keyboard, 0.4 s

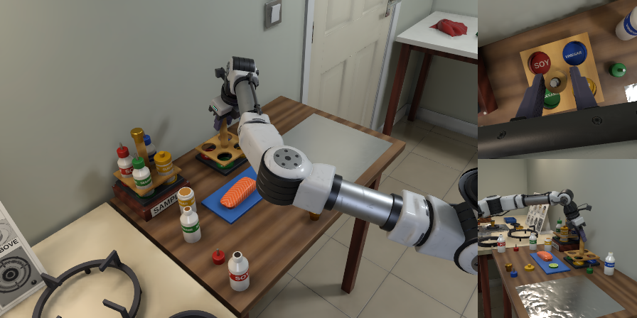R -80 602 950, -29 90 33, 74 -1 67, 33. Base. Camera 735, -3 62 79, 100 5 0

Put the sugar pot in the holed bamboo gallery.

> d6 r24 s8
